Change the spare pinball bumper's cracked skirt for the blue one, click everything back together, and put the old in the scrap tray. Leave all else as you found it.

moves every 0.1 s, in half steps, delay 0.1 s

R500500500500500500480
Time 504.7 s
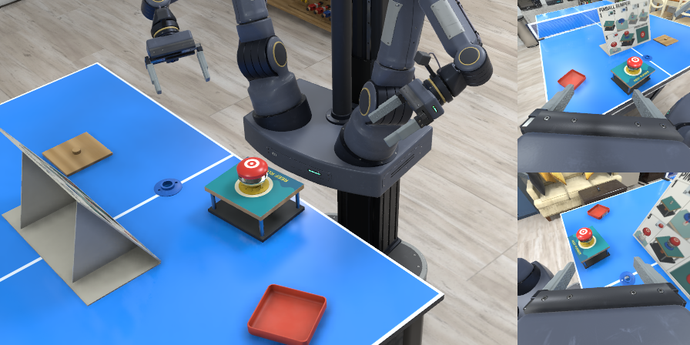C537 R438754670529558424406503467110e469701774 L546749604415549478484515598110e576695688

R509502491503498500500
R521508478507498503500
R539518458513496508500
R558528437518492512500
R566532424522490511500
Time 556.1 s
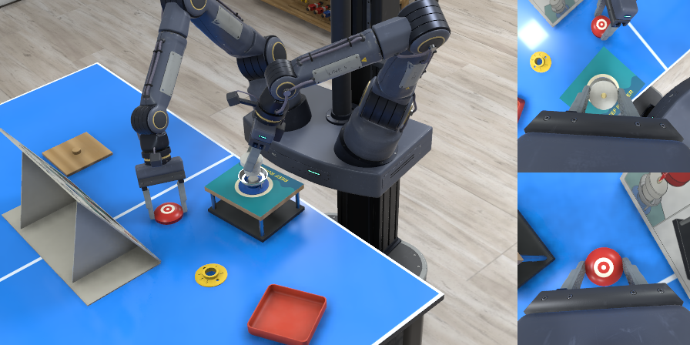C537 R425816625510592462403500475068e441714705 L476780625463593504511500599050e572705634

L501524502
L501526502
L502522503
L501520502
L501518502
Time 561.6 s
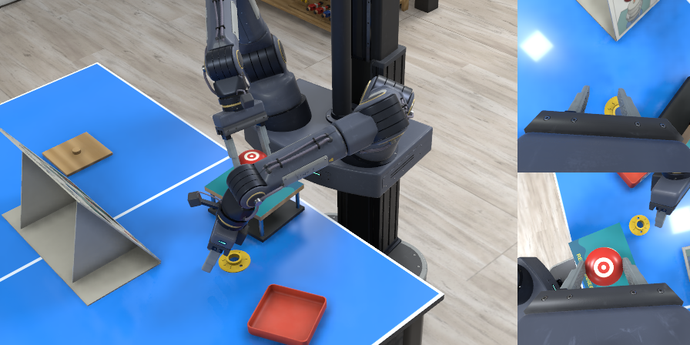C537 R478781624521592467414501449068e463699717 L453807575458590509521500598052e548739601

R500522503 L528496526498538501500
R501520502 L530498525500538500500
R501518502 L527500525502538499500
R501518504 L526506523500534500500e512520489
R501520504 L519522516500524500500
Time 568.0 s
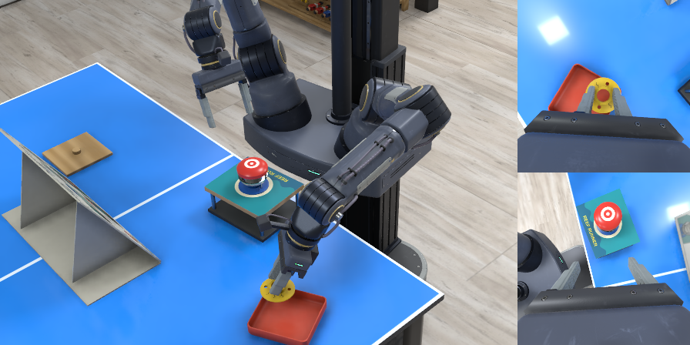C537 R466769653521592466414501449090e461696749 L490802543456590497491499600033e569737602

L523508469498486501500
L513508484497492500500
L507504495
L503502500
hold
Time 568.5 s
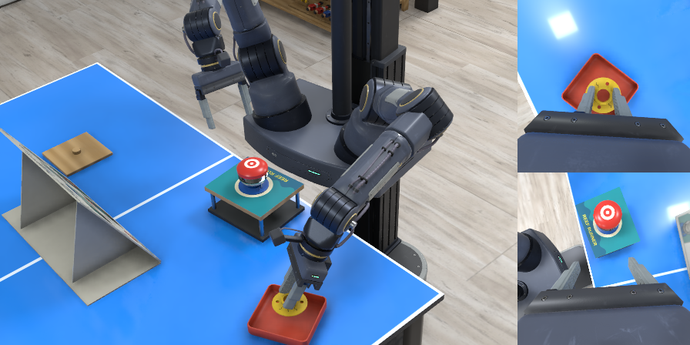C537 R465770653521592466414501449090e461696748 L493804538457590492483501599033e569738601

hold
L500498503
hold
hold
hold
R501500504
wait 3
L500512503
L500526503
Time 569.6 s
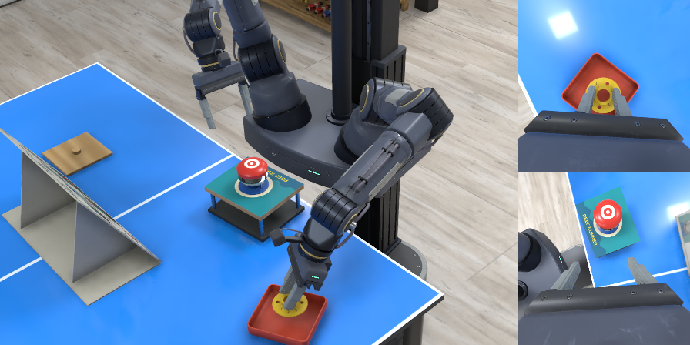C537 R465770653521592466414501449090e461696749 L493805538457590492484500599033e569738601

L501534502e505522489
L501532502
L501526502
L500514503
L500506503
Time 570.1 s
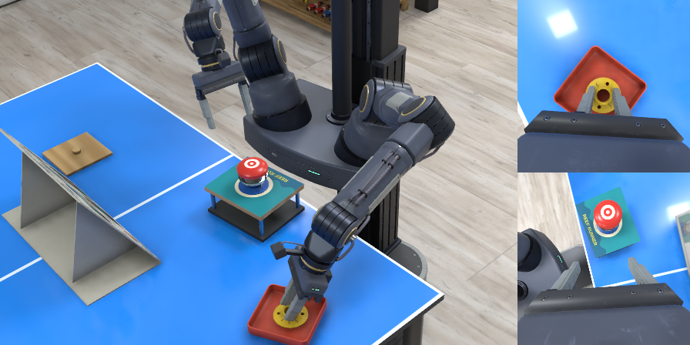C537 R465770653521592466414501449090e461696749 L493813538457590492484500599033e570742599

L501502502500500500519
L501502502
hold
hold
hold
hold
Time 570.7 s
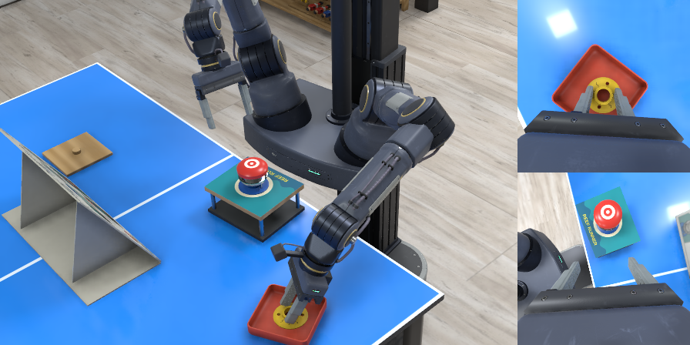C537 R465770653521592466414501449090e461696748 L493814538457590493484500599052e570743599

hold
hold
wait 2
L500480503
L500460503
L501436509
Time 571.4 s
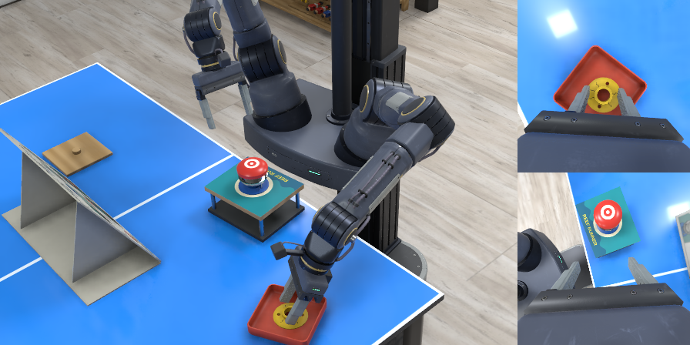C537 R465770653521592466414501449090e461696749 L493810538457590493484500599052e570741600

L508420519
L519418541
L527430559e540446543
L528448564
L525472553
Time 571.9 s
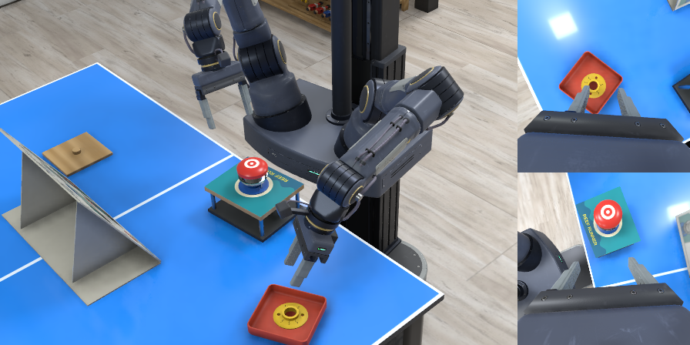C537 R465770653521592466414501449090e461696749 L498791549457590492483501599052e577727610

L515490536
L508502519
L504506509
L502504506
L500502503
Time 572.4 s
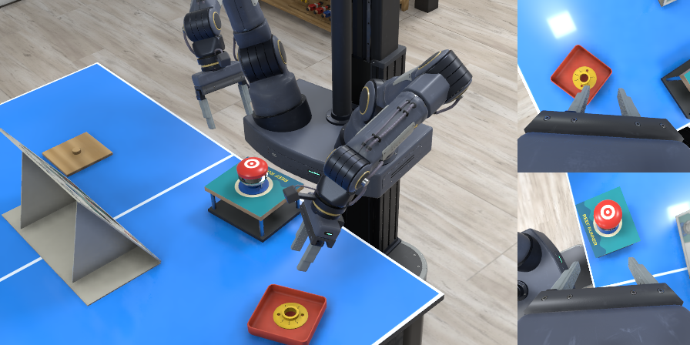C537 R465770653521592466414501449090e461696748 L501791554457590492484500599052e580724613

hold
hold
hold
hold
hold
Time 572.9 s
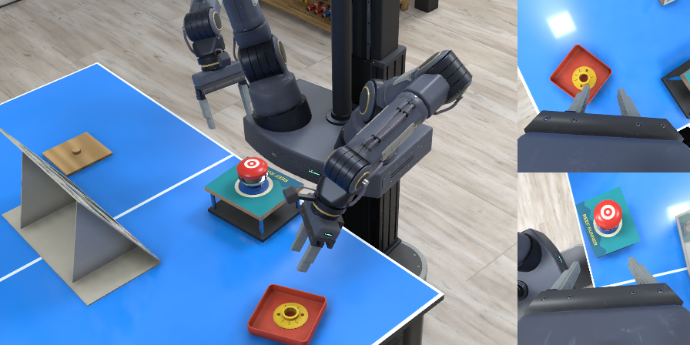C537 R465770653521592466414501449090e461696749 L500792554457590492484500599052e580724613

hold
hold
hold
hold
hold
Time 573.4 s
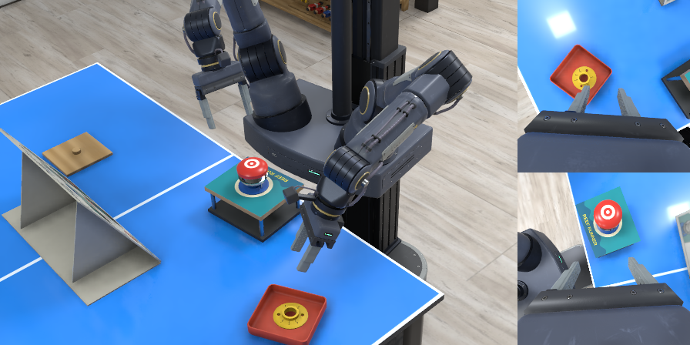C537 R465770653521592466414501449090e461696749 L500792554457590492484500599052e580724613

done
